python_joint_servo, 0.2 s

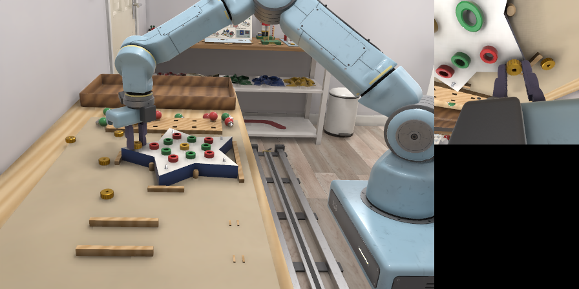R joints 34 51 37 81 -52 69 -144, 642 -141 823, 0 0 -100, 71 70 0, 23. Torso joints 409. Base. Camera 497 737 1181, -4 -92 -38, -100 3 3
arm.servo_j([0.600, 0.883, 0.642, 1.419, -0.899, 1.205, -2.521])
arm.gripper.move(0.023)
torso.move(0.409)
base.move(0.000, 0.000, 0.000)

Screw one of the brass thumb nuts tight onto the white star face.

arm.servo_j([0.589, 0.874, 0.620, 1.426, -0.876, 1.192, -2.405])
arm.gripper.move(0.000)
